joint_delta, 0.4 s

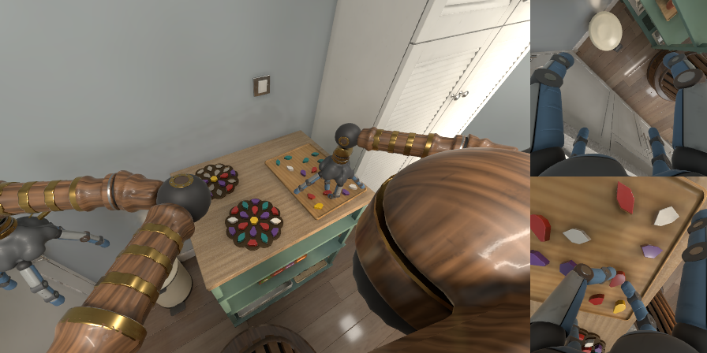R joints 99 88 -106 121 80 -77 -131, 437 -576 33, 0 0 -100, -90 44 0, 22, tips 0 -20 179, 142 0 161, 0 21 179, -142 0 161. L joints -45 79 87 116 -81 -97 20, 604 328 119, 0 0 -100, 0 -100 0, 195, tips 0 110 179, 110 0 179, 0 -110 179, -110 0 179. Torso joints 343. Base. Head -32 46. Camera 104 -47 709, 59 -37 -72, -53 -85 0

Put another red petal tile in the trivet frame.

R479510531513523477574485t500502499i501500500m500497499r502500502 L500500500499500500500500 B500500500
